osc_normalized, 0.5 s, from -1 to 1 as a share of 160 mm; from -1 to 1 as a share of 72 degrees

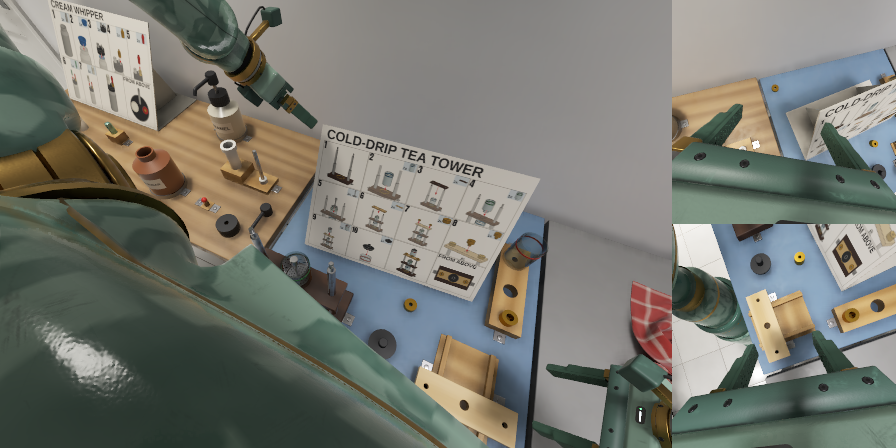R 307 -185 167, -5 46 -89, 99 12 1, 76. L 435 449 289, 56 -14 -82, -24 -97 0, 110. Base. Head 41 57. Camera 97 46 648, 41 35 -84, 65 -76 0

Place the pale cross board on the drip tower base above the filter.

[-0.145, -0.052, -0.435, 0.068, 0.009, 0.123, -0.39, 0.000, 0.000, 0.000, 0.000, 0.000, 0.000, -1.00, 0.000, 0.000, 0.000, 0.000, 0.000]
